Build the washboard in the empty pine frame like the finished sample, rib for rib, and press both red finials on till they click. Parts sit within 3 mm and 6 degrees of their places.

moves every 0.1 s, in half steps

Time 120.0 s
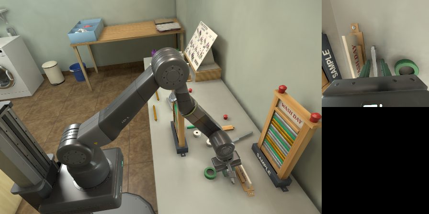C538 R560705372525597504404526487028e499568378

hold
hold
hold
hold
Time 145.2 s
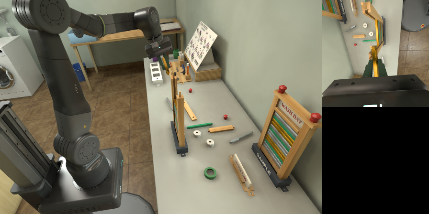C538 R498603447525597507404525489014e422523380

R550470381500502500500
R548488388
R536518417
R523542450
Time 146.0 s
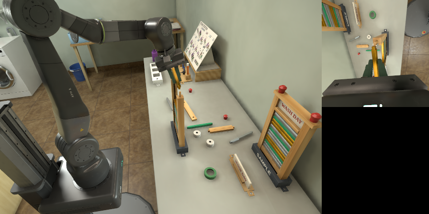C538 R507608425525597507404525490014e421522372

hold
hold
R500514500
R500530503
R500534503
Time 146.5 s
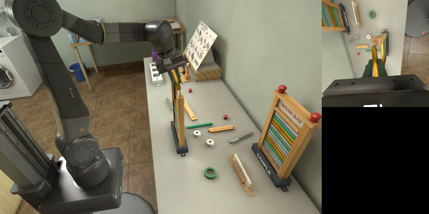C538 R507612426525597507404525490014e422522373

R498528501
R499522498
R499516498
R500510494
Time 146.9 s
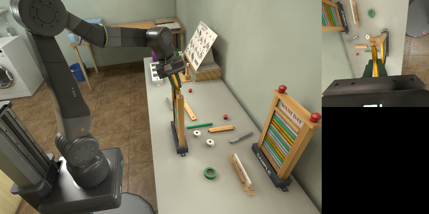C538 R507617426525597507404525490014e423522375

R501506492498502501500
R499504493496502501500
R500504497494500500500
R499506498496500498500
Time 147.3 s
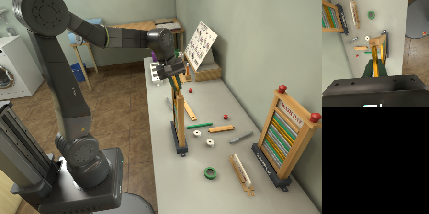C538 R508618425524597505404525489014e424522375

R499506498496500498500
hold
hold
hold
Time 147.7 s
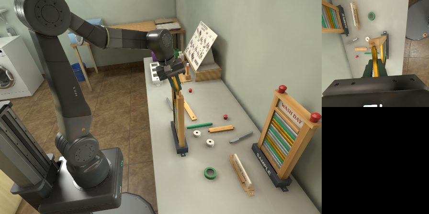C538 R508619425525597503404525489014e425523376

R499516498
R499534498
R499556498
R499570498
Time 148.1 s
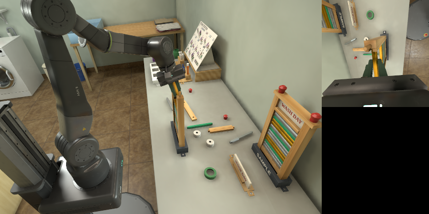C538 R507628426525597503404525489014e427523379

R500578500
R500578500
R499568498
R499554498
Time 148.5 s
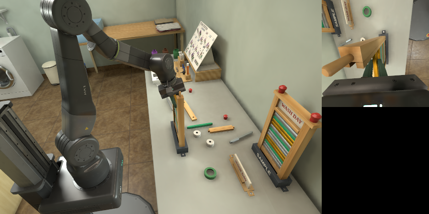C538 R508644426525597503404525489014e434526386

R499538498
R499526498500498500514
R499514498
R499504498
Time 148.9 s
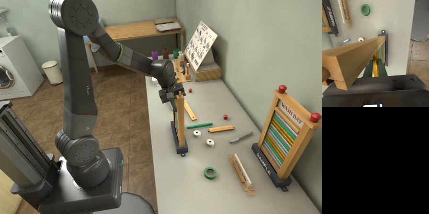C538 R508649426525597503404525488019e437527389

hold
hold
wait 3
R499474498
R503448500501496502500
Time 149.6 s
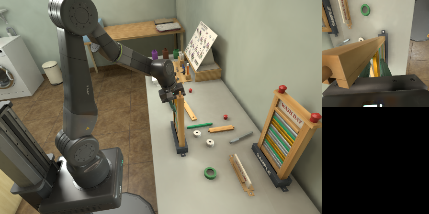C538 R508647426525597503404525488028e436527388

R524428509500480503500
R551428519497460505500
R579454529495446507500
R596488536497440505500
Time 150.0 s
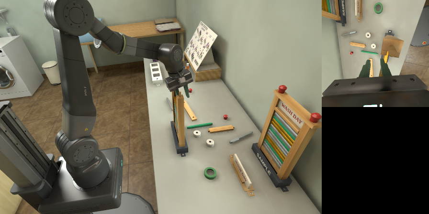C538 R517634430520598507409521464028e438527387

R597514537498438504500
R588528537498438504500
R577544533500438503500
R566558533501436502500
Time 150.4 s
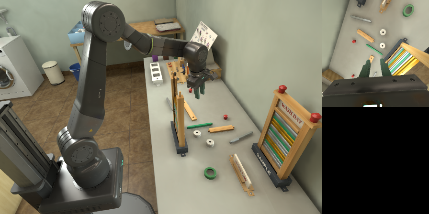C538 R537640438512598513434517427028e456537396

R552570529504436499500
R539580527507438499500
R528592523507438499500
R521600521506438498500
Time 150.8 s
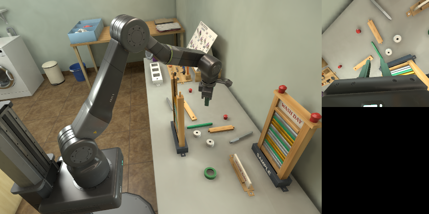C538 R546657444503598520473520406028e472549403

R512600519507444496500
R505592517509452495500
R499572511507464496500
R498548504503478497500
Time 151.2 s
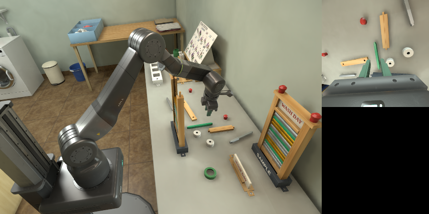C538 R548677448497597525508525404028e482561408

R497522500502490499500
R497506500
R499498498
hold
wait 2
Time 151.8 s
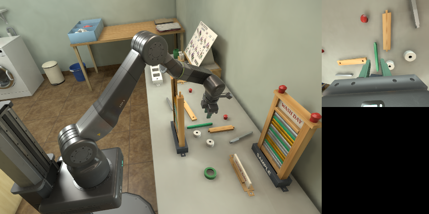C538 R548680449497597526512526404028e483563409

hold
R497496497
hold
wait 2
R497522503
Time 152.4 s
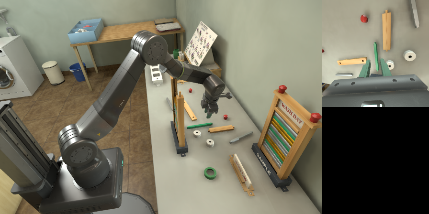C538 R548680448497597526512526404028e483562409

R494548508
R492572515
R492580518
R493576517
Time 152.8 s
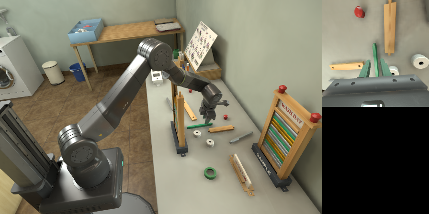C538 R547696452496597525512526404028e487571413

R495564515
R496546511
R497530505
R498512501
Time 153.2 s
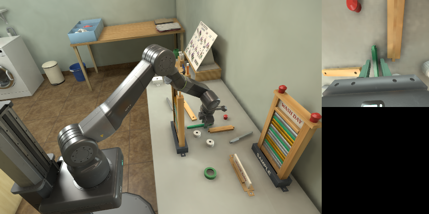C538 R546705454497597525512526404028e490578417

R497502500
hold
R499498498500498500472
hold
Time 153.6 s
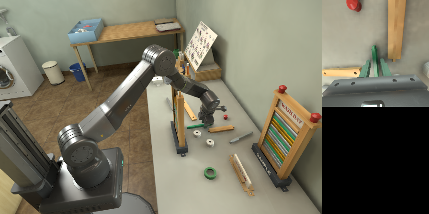C538 R546705454497597525513526404028e490579417

hold
hold
hold
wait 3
R499474498
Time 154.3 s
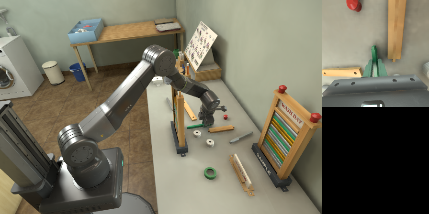C538 R546705454496597525513526404014e490579417

R497446497500502500500
R496416495500510500500
R492398494498522501500
R488384489495532504500
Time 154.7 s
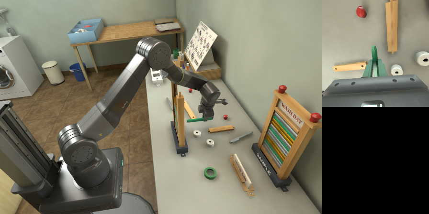C538 R546690454498597525505525403014e484568414

R484378488494538502500
R480376483494544502500
R476376481495548504500
R473380478497550503500
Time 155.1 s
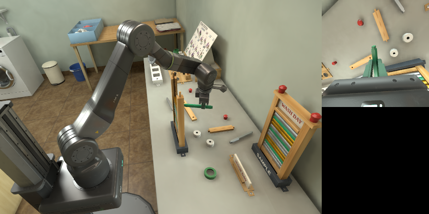C538 R542664451504598521474522406014e471551407

R472380477496552501500
R469380477497554500500
R468382475498554501500
R465382472500556500500
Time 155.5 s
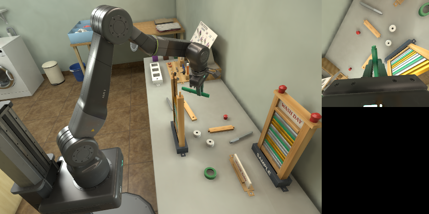C538 R536638446511598517440520423014e456538398

R464384471500556500500
R458384470502554499500
R454388466502552499500
R445396458503550497500
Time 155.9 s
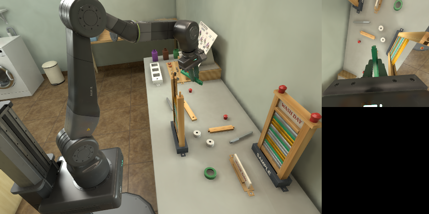C538 R527614440518598512415521452014e441528388

R434412452503546497500
R423444443504542499500
R419482441504536499500
R438516454503528497500
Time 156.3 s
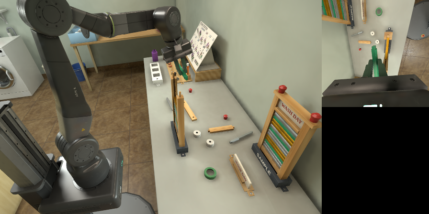C538 R512602429523597509405524482014e424522374

R462534472502518499500
R485534489500508500500
R496522495
R500510497
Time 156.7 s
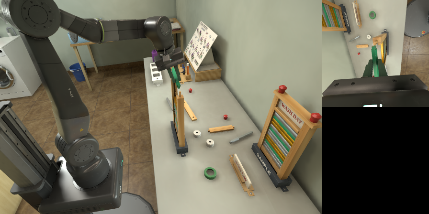C538 R507608425525597507404525490014e421522372

hold
R499500498
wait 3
R500500500
hold
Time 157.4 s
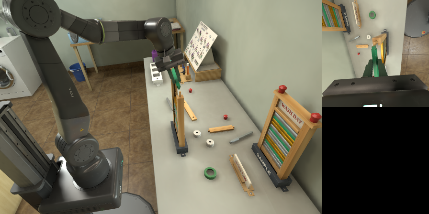C538 R507609426524597507404525490014e421522372

hold
hold
R502514499
R501530502501502502500
R503534503
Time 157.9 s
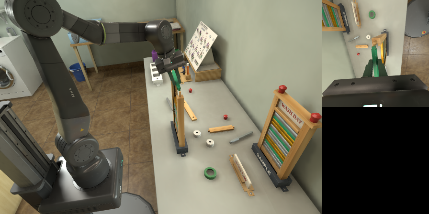C538 R507612426524597507404525490014e422522373

R500528503500500500500
R498522501
R499516498
R500512494
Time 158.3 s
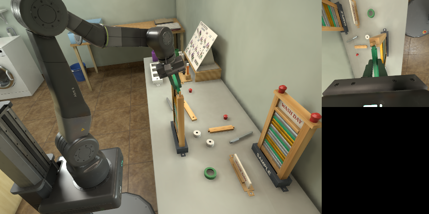C538 R508617426524597507404525490014e424522375

R501508492
R499504493497500500500
R499502496494500500500
R499504498493500498500
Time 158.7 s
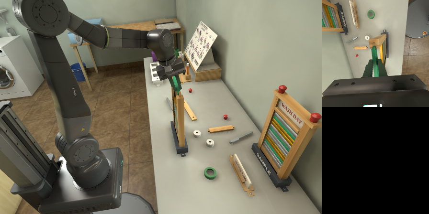C538 R508618425524597505404525490014e424522375

R499506498494500500500
R499504498
hold
hold
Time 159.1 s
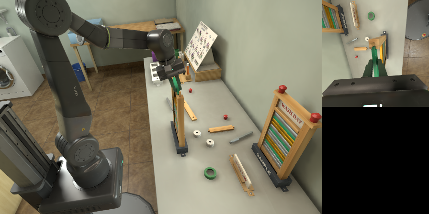C538 R508619426524597503404524489014e425523376

R499518498
R499542498
R500568500
R500580500
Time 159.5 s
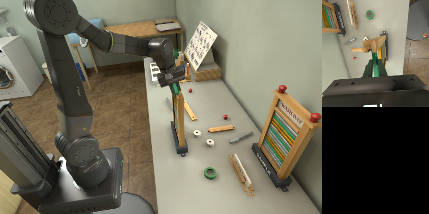C538 R508630426524597502404524489014e428524380

R497580500
R497570500
R499552498
R499534498502500499514
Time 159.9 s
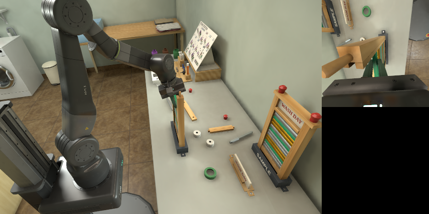C538 R508644426524597503404524489014e434526386

R499516498
hold
hold
hold
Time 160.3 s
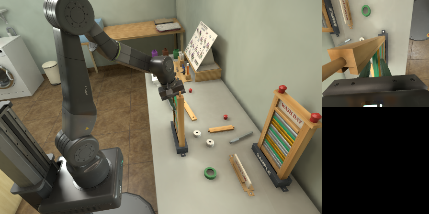C538 R507645426525597503404525489028e435527387

hold
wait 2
R499474498
R496450501
R479436521
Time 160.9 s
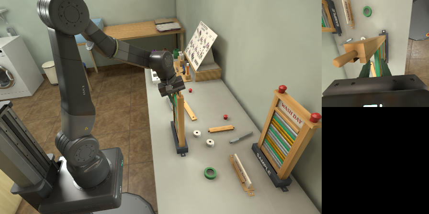C538 R507638427525597503404525489028e433525385

R459440544
R439460570
R429488586
R431516598
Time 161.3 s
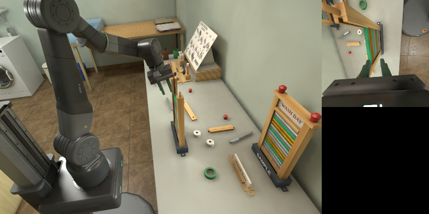C538 R494632443525597503404525489028e426524385

R441534600
R460550602501496502500
R477562601501494502500
R491572599501492502500
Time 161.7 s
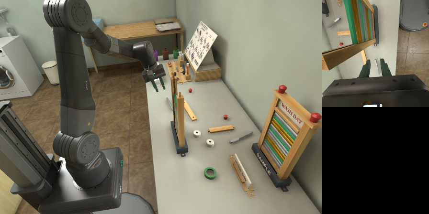C538 R486643464525597503404525486028e428529401

R501578595502492499500
R510582590502490499500
R514584589502490499500
R519584588503490500500
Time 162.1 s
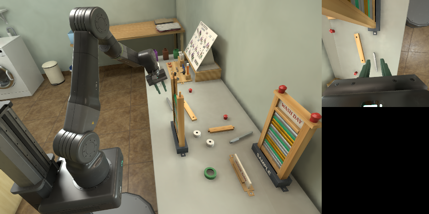C538 R488661484525597505405526480028e434541421

R517584586503490500500
R518576578502492499500
R516566566502494499500
R511552546
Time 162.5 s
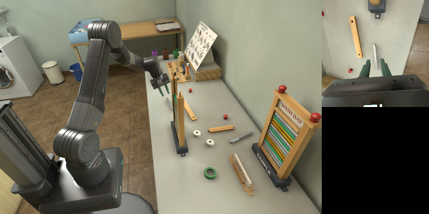C538 R492676500525597507407526475028e439556438

R505536527
R502518511
hold
hold
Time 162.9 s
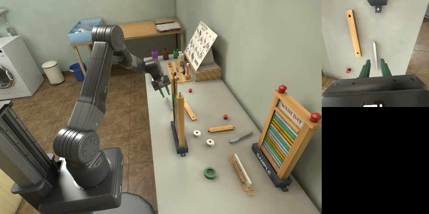C538 R492680503525597507407526475028e440561442

hold
hold
R506522500
R513546502
R518572503
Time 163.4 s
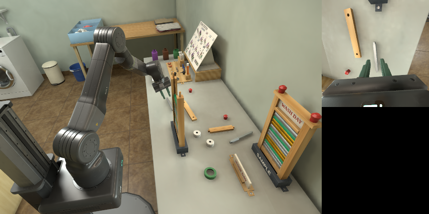C538 R493685503525597507407526475028e442565444

R520580504500498500500
R518576503
R515562502
R511546501
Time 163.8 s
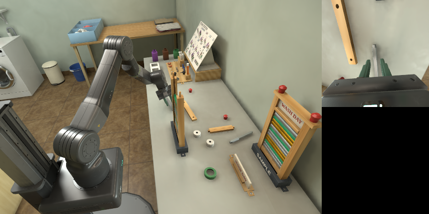C538 R497701504525597507407526474028e446576450

R508530501
R503514500
hold
hold
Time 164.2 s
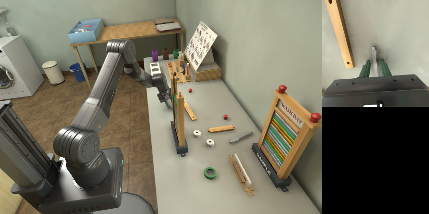C538 R499705505525597507407526474028e448580451

R499498498500500500472
hold
R500498497
hold
hold
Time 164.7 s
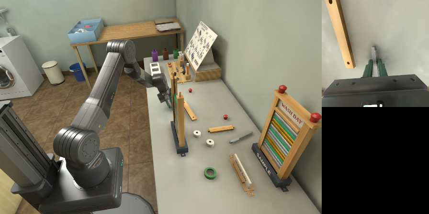C538 R499705505525597507407526474014e448580451

hold
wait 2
R497472497
R496444493
R491416478
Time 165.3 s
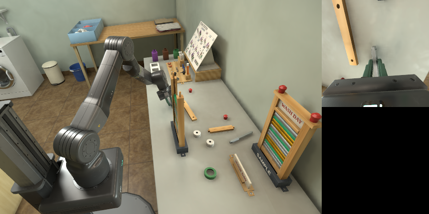C538 R498698504525597507407526474014e447576449

R488400462
R486390448
R484388439
R481386436
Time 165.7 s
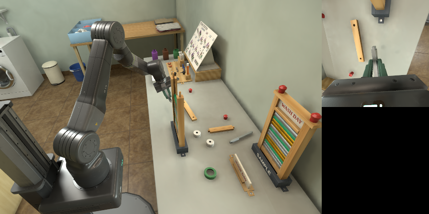C538 R495675493525597507407526474014e442557437

R481386436
R483388435500502500500
R483388435500506500500
R483388435501508502500
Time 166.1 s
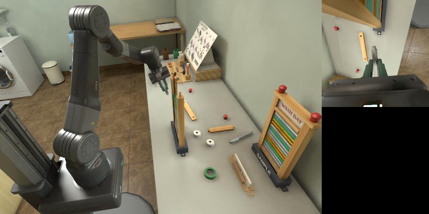C538 R492651480525597507406526477014e435540418

R484388434501508502500
R489388433501508502500
R490390431501508502500
R495392427501510502500
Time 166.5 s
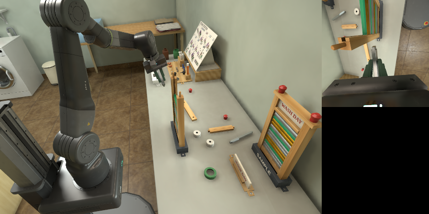C538 R489628465524597508405525483014e428528398

R501394422501510502500
R508400418501508502500
R518406415501508502500
R537422409
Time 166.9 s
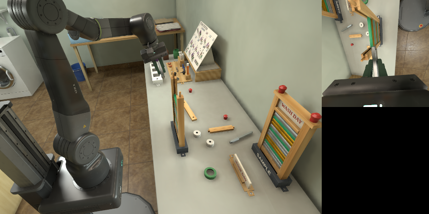C538 R492607448524597508404525489014e421523379

R554440404
R567466404500502500500
R568490408
R552520432
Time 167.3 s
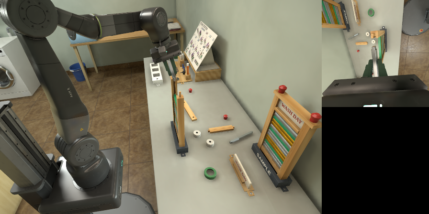C538 R505602428523597508403524490014e419521371

R531538462
R514536485
R503524495
R499510498
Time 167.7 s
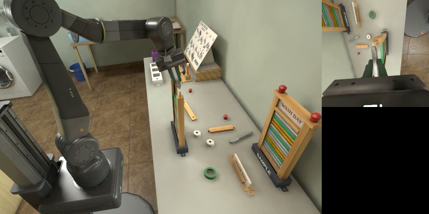C538 R508609425524597507404524490014e421522372

hold
R499500498
hold
R500502500
R500516500
R500530500
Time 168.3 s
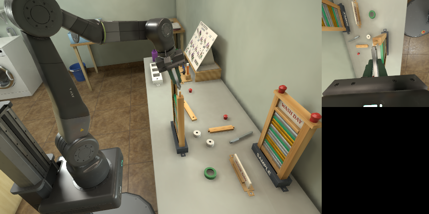C538 R508610425524597507404524490014e422522373

R500532503
R500526503
R500522500
R500516497
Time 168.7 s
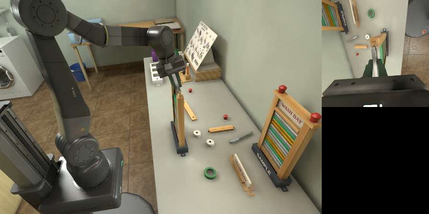C538 R508616426524597507404524490014e424522375

R500512494498500501500
R498508491
R499504493497500500500
R499502496495500497500
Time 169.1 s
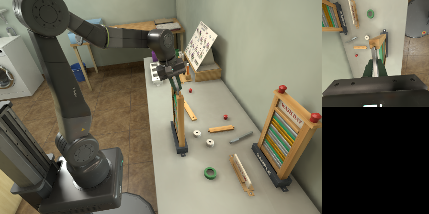C538 R508618425523597506403524490014e424522375

R499504498493500498500
R499506498
hold
R500500497
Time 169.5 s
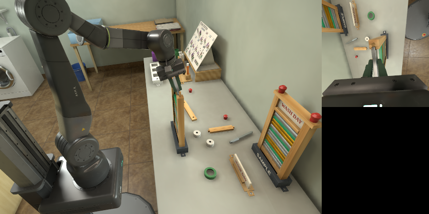C538 R508619425524597503404524489014e425523376

hold
hold
R499516498
R499536498
R500558500
